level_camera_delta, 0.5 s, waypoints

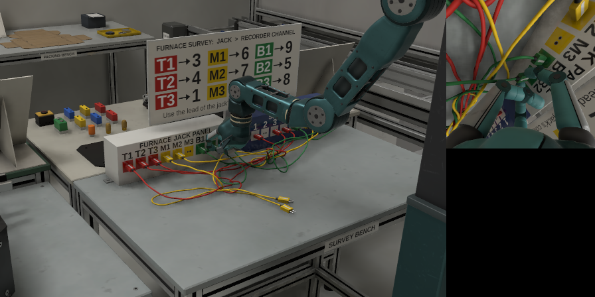R 5 673 1602, -40 72 56, -42 -69 59, 25, tips 0 30 107, 14 8 150, -14 8 150. Base. Camera 730, 1 39 92, 100 -3 0

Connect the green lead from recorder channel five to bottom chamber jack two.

R493502509500500500485i485492492m515491492 B500500500
